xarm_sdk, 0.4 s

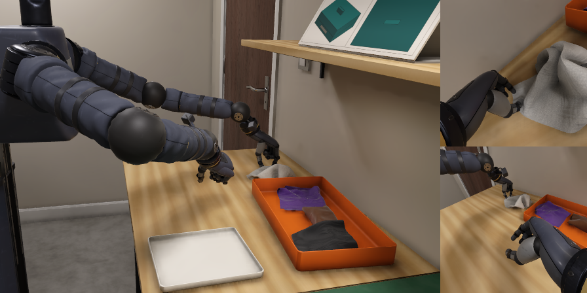R 469 -58 93, -25 56 -79, 92 40 0, 12, tips 15 27 124, 15 66 126, 7 43 74, -10 40 66, -22 39 60. L 741 228 15, 0 0 -100, -100 1 0, 11, tips 15 -29 124, 15 -67 125, 6 -44 74, -10 -41 66, -21 -39 60. Base. Camera 265 -1173 520, 20 94 -28, 98 -20 2
right.set_servo_cartesian([469.3, -57.6, 92.6, -179.8, -38.1, 113.5])
right.set_gripper_position(108)
right.move_thumb(14.6, 27.4, 124.4)
right.move_index(15.1, 66.1, 125.6)
right.move_middle(6.6, 43.1, 73.7)
right.move_ring(-9.8, 39.9, 66.2)
right.move_little(-21.5, 39.3, 60.0)
left.set_servo_cartesian([741.0, 228.1, 15.2, 179.8, -0.1, -90.8])
left.set_gripper_position(99)
left.move_thumb(15.0, -29.1, 124.2)
left.move_index(14.6, -67.2, 125.5)
left.move_middle(6.2, -43.5, 73.8)
left.move_ring(-9.7, -40.5, 66.0)
left.move_little(-21.5, -39.4, 59.7)
base.move(0.0, 0.0, 0.0)

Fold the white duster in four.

right.set_servo_cartesian([469.8, -57.3, 92.3, -179.7, -38.1, 113.5])
right.move_thumb(14.8, 26.8, 124.4)
right.move_index(14.9, 66.4, 125.6)
right.move_middle(6.5, 42.4, 72.9)
right.move_ring(-9.9, 40.7, 65.9)
right.move_little(-21.3, 39.3, 60.1)
left.set_servo_cartesian([739.4, 229.0, 10.0, 179.1, 0.0, -90.8])
left.set_gripper_position(4)
left.move_thumb(17.1, -50.2, 117.6)
left.move_index(18.5, -44.7, 118.0)
left.move_middle(6.2, -43.5, 71.3)
left.move_ring(-9.7, -40.5, 63.5)
left.move_little(-21.0, -39.3, 57.2)
